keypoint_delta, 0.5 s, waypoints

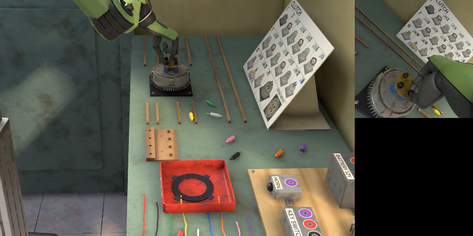R -13 708 1500, 5 99 -13, 99 -3 10, 0, tips 11 37 123, 16 56 124, 7 44 68, -10 41 59. Base. Camera 814, 2 53 85, 100 -3 0

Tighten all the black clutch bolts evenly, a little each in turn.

R502499486497503534495502516t508520492i503481492m500501495r500502497 B500500500
